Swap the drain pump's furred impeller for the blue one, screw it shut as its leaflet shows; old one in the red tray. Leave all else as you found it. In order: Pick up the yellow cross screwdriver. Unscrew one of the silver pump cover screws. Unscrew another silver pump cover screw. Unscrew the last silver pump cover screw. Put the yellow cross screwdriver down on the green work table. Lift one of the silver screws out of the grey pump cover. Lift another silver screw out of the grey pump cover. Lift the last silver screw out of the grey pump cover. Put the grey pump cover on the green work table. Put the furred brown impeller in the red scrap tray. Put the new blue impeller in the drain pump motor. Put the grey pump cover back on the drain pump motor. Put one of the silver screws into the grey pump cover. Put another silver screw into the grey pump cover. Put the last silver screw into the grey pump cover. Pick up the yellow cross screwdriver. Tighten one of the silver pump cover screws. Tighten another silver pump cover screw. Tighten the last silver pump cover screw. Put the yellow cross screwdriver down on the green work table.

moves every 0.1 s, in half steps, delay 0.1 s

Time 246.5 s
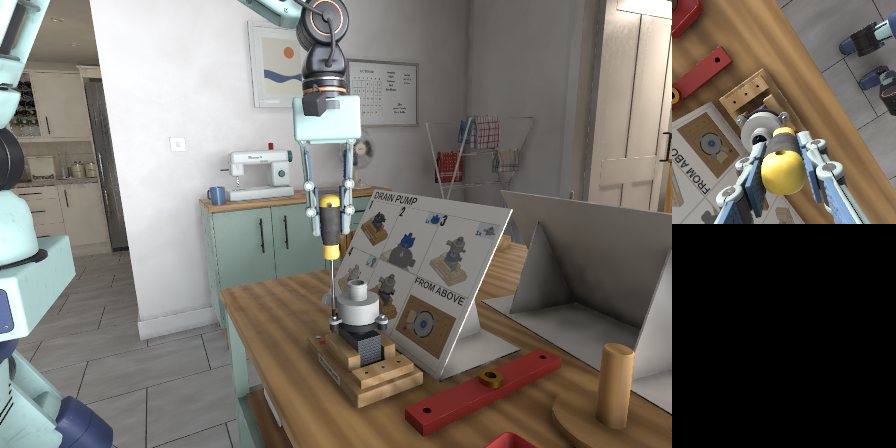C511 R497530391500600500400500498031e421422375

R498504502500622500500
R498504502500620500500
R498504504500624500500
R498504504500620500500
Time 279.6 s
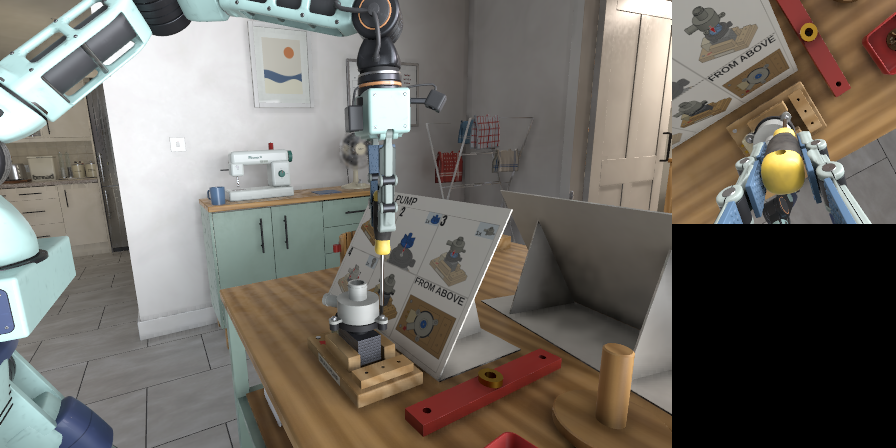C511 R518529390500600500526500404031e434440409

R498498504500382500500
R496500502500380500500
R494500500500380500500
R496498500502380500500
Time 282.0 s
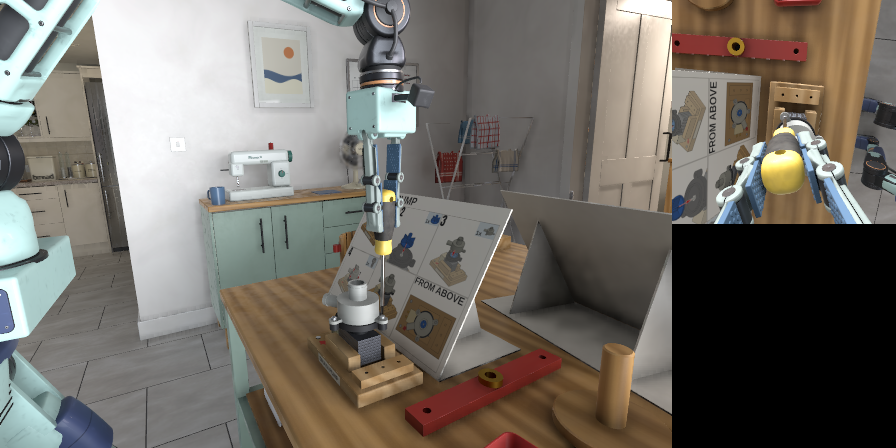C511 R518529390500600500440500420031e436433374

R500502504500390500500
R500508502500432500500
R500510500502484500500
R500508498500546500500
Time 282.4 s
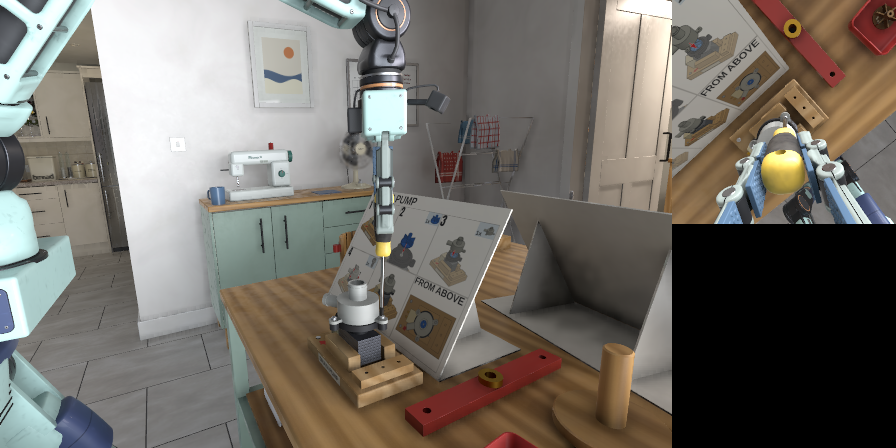C511 R518530391500600500500500400031e437434369

R500504498500594500500
R500502498500616500500
R498502498500620500500
R498502498500622500500
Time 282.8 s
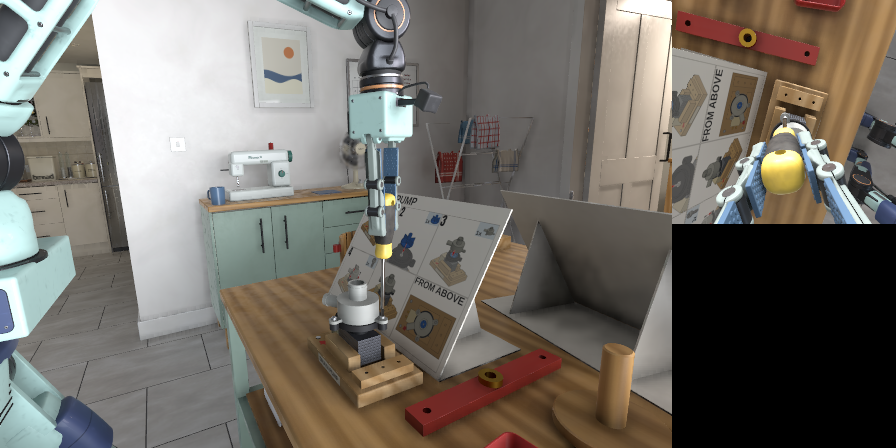C511 R518530390500600500437500423031e437433372

R496502498500618500500
R496502500500618500500
R496502500500620500500
R496502502500618500500e494498534
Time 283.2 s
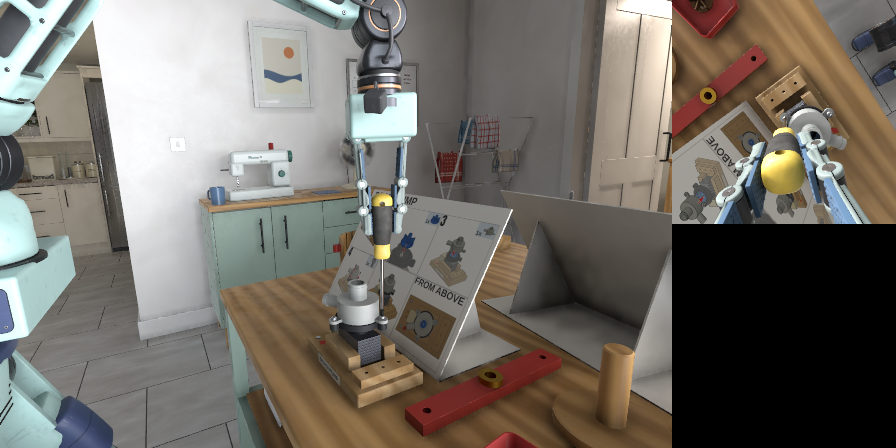C511 R517531389500600500400500501031e435432378

R496502502500622500500
R496502502500620500500
R498502502500618500500
R498504504500618500500
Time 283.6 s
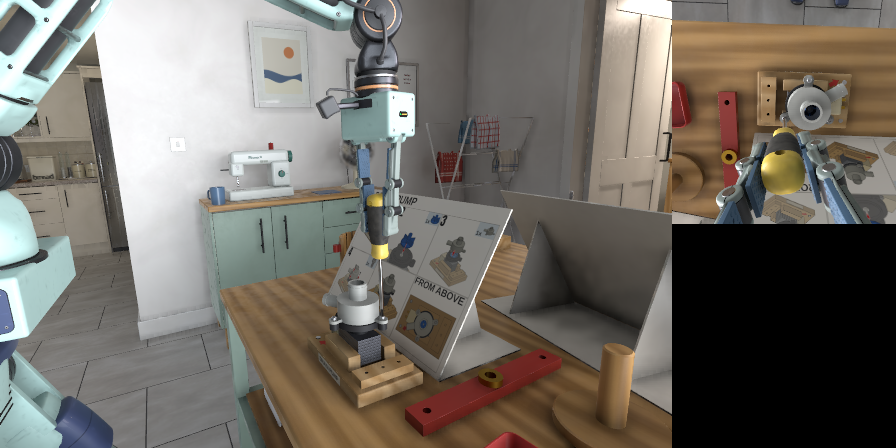C511 R516531389500600500439500580031e433432384

R498504504500618500500
R498504504500618500500
R500504504500620500500
R500504504500622500500
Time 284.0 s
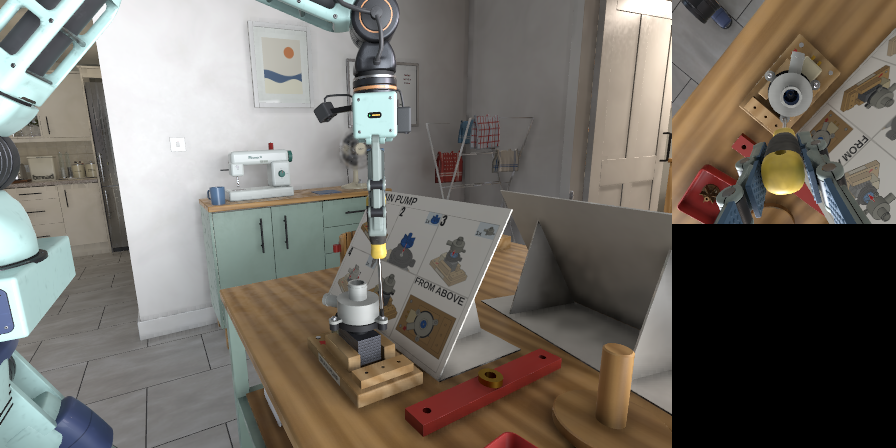C511 R516531390500600500523500597031e433432390

R502504504500620500500
R502504504500620500500
R504504504500620500500
R504504504500618500500
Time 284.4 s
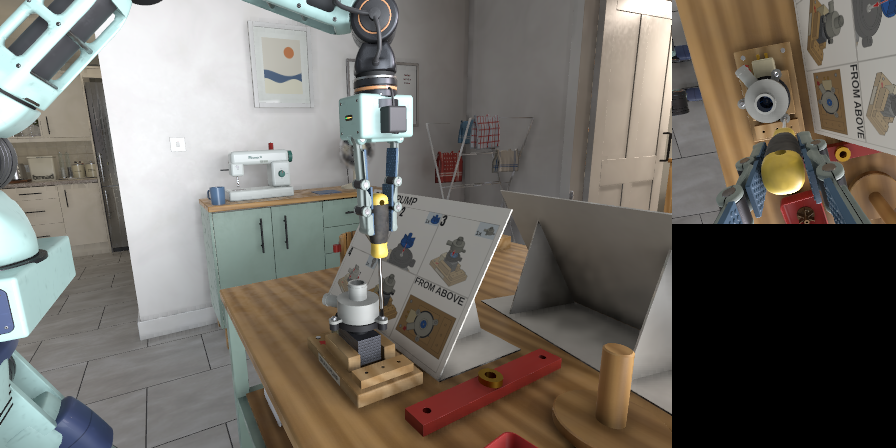C511 R516531391500600500591500542031e432434396

R504504502500620500500
R504504500500620500500e504518536
R504504500500618500500
R504504500500618502500
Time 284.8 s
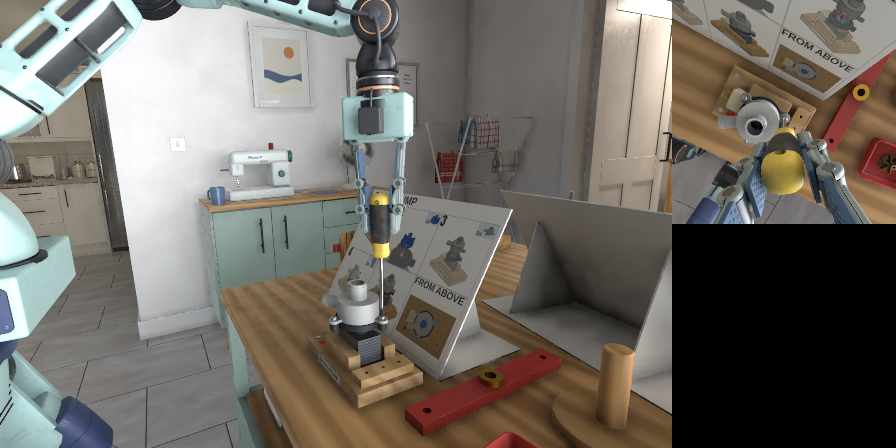C511 R517531391500600500590500455031e433437403

R504504500500620500500
R502504498500620500500
R500504498500612500500
R500504498500568500500
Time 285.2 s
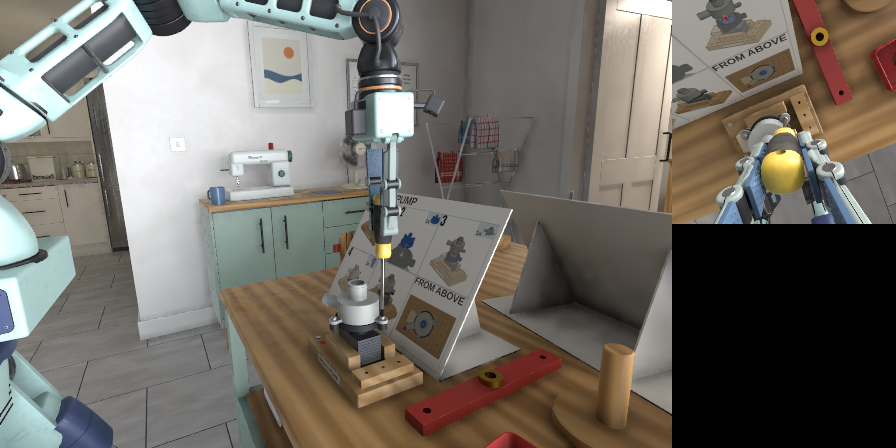C511 R518531390500600500521500402031e434441409

R500504500500526500500
hold
hold
R500496500
R500490500502490500500
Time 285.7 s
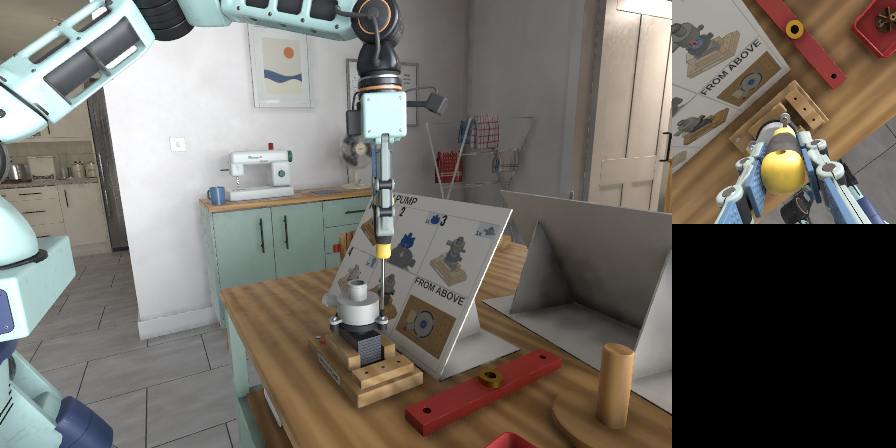C511 R518531390501600499500499400031e434442411

R500490502502450500500
R498496502500406500500
R496500504498384500500
R496498504500380500500
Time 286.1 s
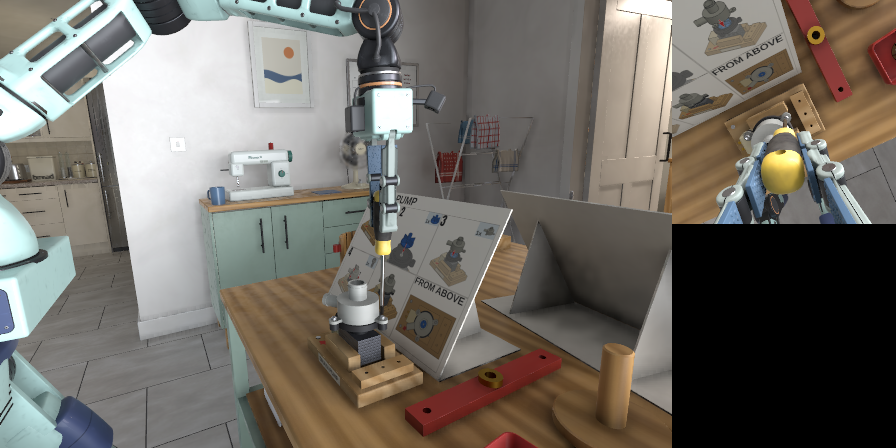C511 R518529390500600500536500407031e434440408

R496498502500380500500
R496498500500382500500
R496500500500380500500
R494500500502382500500
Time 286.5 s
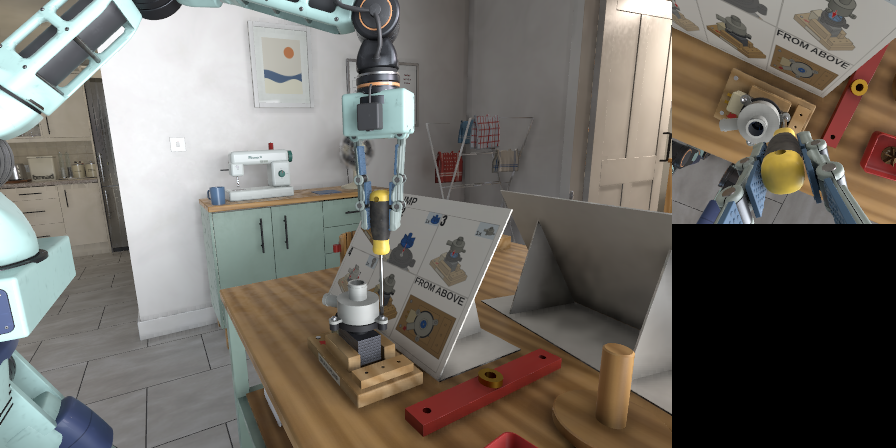C511 R517529391500600500596500470031e433436402

R496498498502380500500e496488476
R496498496500378500500
R496500498500382500500
R498500496500382500500
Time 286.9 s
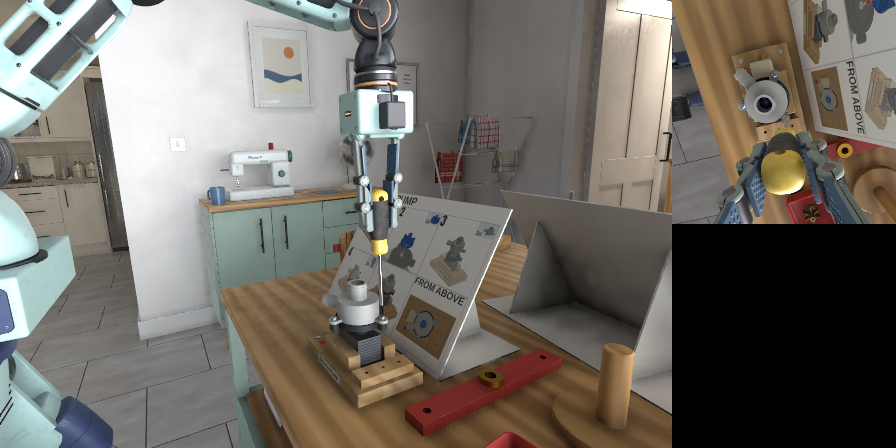C511 R516529391500600500582500557031e432433396

R500500494500380500500
R500498494500380500500
R500498496500382500500
R502498496500382500500
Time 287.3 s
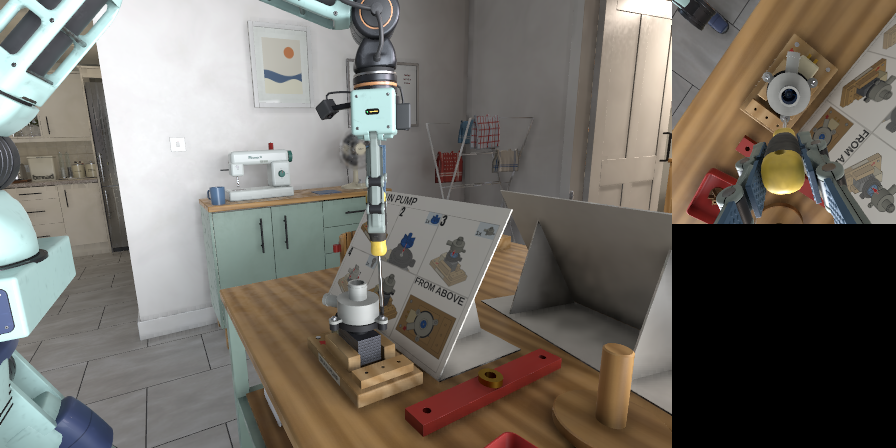C511 R516529390500600500508500600031e432432390

R504500496500378500500
R504500496500378500500
R504500498500380500500
R504500498500380500500
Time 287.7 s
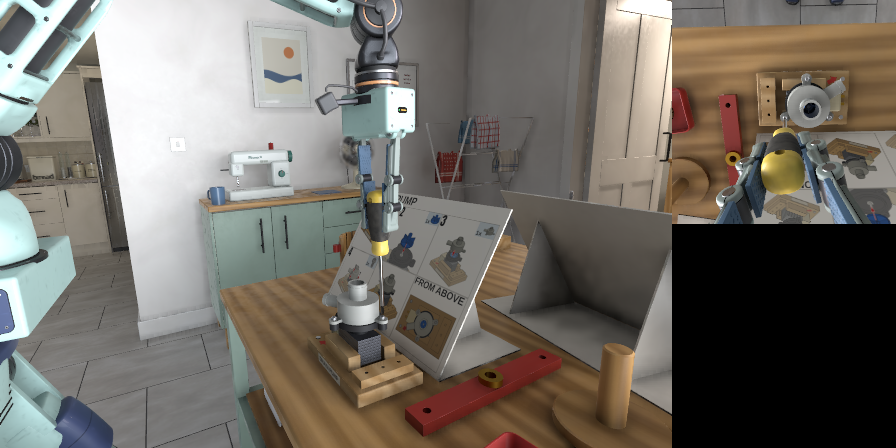C511 R516529389500600500427500568031e433431384

R504500500500382500500
R504500500502382500500
R504500502502378500500
R504500502500380500500
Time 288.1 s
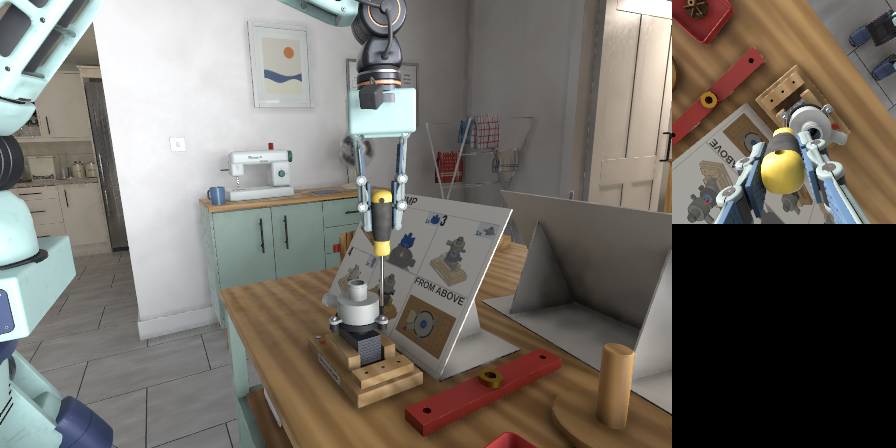C511 R517529389500600500401500485031e435432378

R504498504500380500500
R504498506500380500500
R502502504500382500500
R500504504502388500500
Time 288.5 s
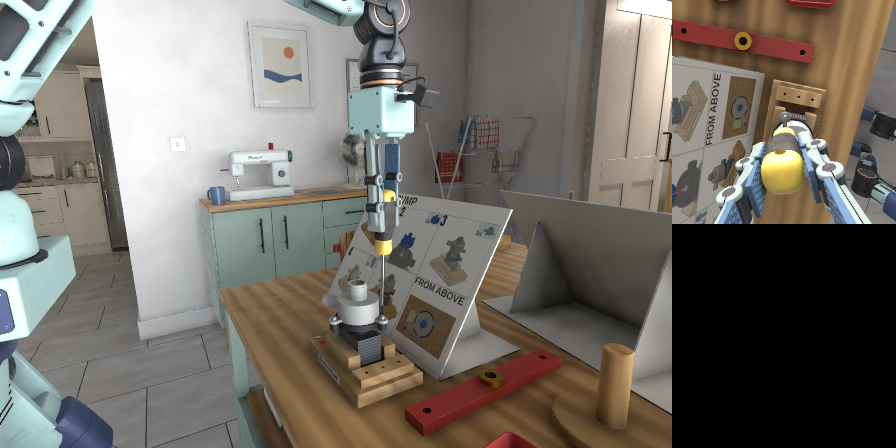C511 R518529390500600500449500414031e436433373

R500508502502430500500
R500510500500482500500
R500508500500546500500
R500502498500594500500
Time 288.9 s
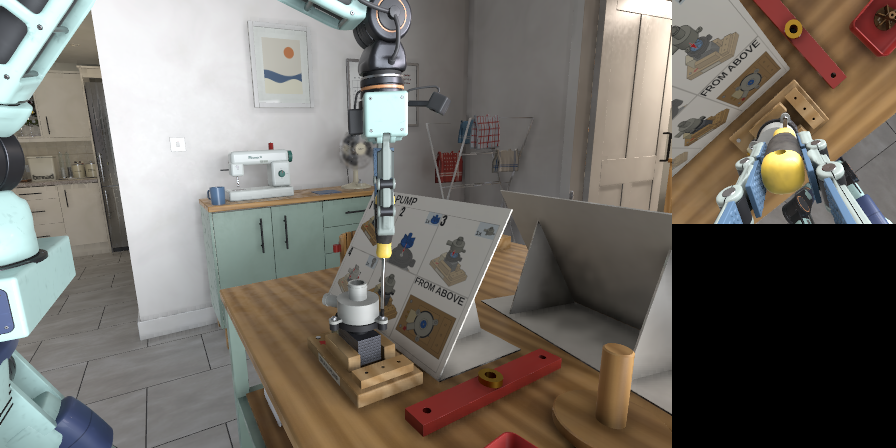C511 R518531391500600500499500400031e437434370

R498502496500618500500
R498502496500622500500
R496502498500618500500
R496502498500620500500
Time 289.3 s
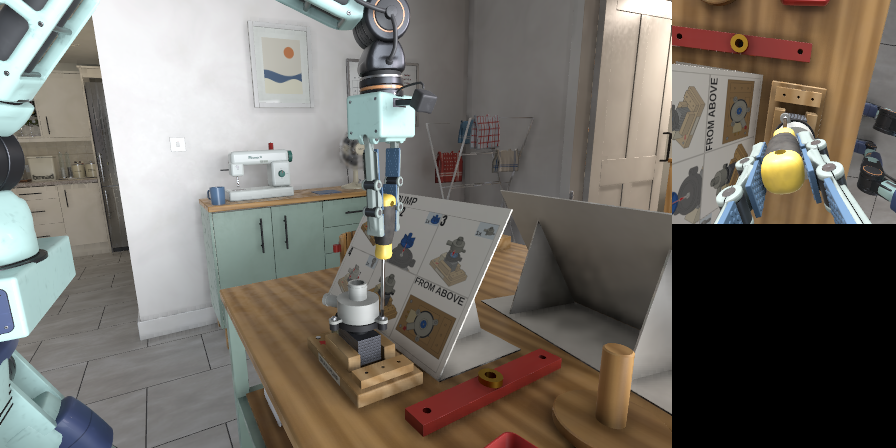C511 R518531390500600500428500430031e436433374

R496502500500620500500
R496502500500620500500e494496534
R496502502500620500500
R496502502500618500500
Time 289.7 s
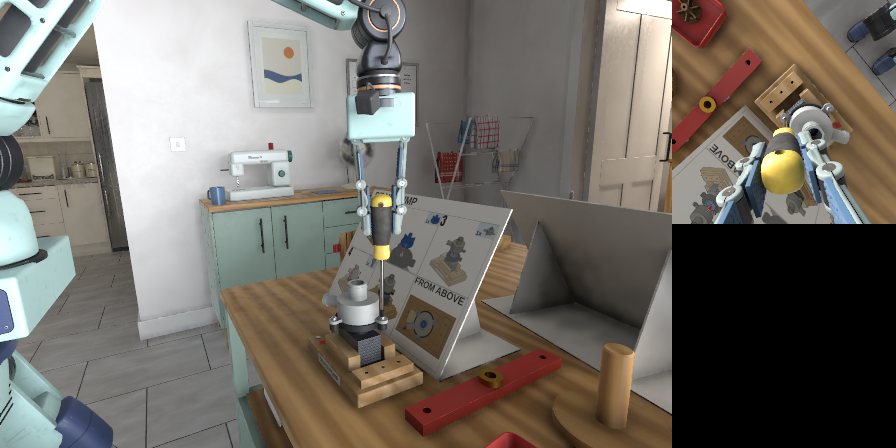C511 R517531389500600500401500513031e435432380

R496504502500618500500
R498504502500620500500
R498504504500620500500
R498504504500618500500
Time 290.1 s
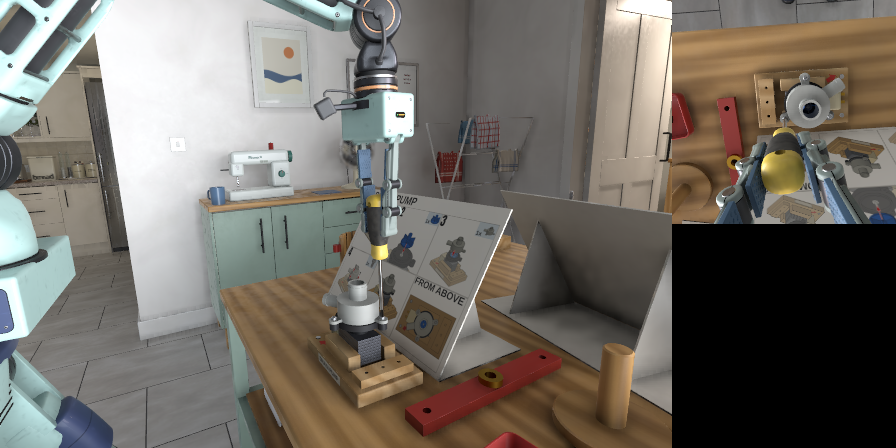C511 R516531389500600500448500586031e433431386

R498504504500618500500
R500504506500620500500
R502504506500622500500
R502504504500620500500
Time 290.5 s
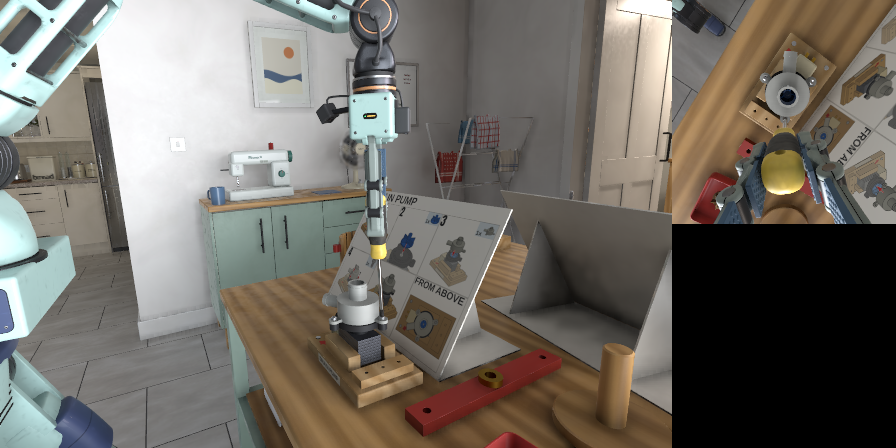C511 R516531390500600500534500594031e432432392

R502504504500618500500
R504504504500620500500
R504504502500620500500
R504504502500618500500e504518536
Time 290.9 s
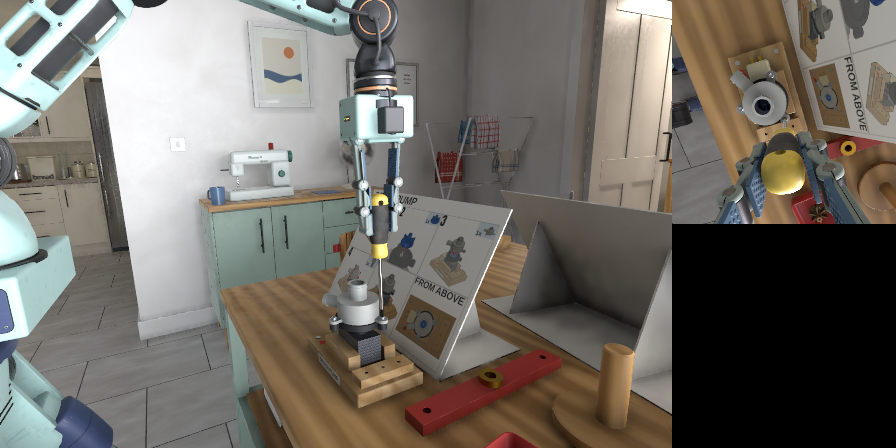C511 R516531391500600500595500531031e433434398

R504504500500620500500
R504504500500620500500
R504504498500620500500
R504504498500618502500
